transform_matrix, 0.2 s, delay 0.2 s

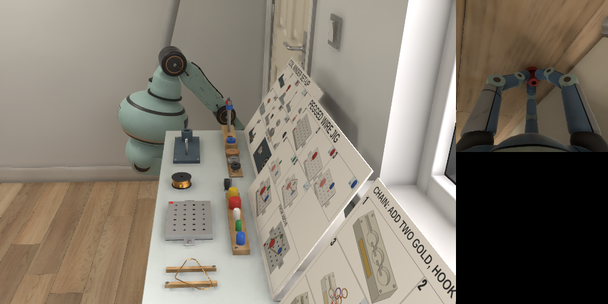R 418 116 24, 18 3 -98, 98 0 18, 14, tips 0 -12 145, 14 7 145, -15 7 147. Base. Camera 81 -2188 1357, 7 91 -40, 100 -7 2
matrix: -0.007 0.984 0.180 0.418 1.000 0.002 0.029 0.116 0.028 0.181 -0.983 0.024; gripper: 0.014; thumb: 0.000 -0.012 0.145; index: 0.014 0.007 0.145; middle: -0.015 0.007 0.147
base: 0.000 0.000 0.000

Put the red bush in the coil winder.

matrix: -0.007 0.984 0.180 0.416 0.999 -0.001 0.048 0.115 0.048 0.180 -0.983 0.037; gripper: 0.000; thumb: 0.000 -0.002 0.140; index: -0.001 -0.001 0.137; middle: 0.002 -0.002 0.136
